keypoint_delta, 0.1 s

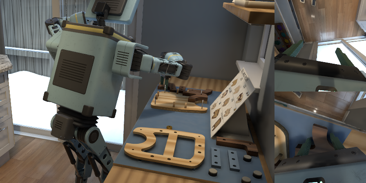R 221 604 1892, 0 100 1, -29 -1 96, 64. L -279 382 2062, -1 100 0, -83 -1 56, 110. Base. Camera 638, 2 33 94, 100 -5 0

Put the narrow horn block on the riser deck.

R500500500489499538512500462 L500500500
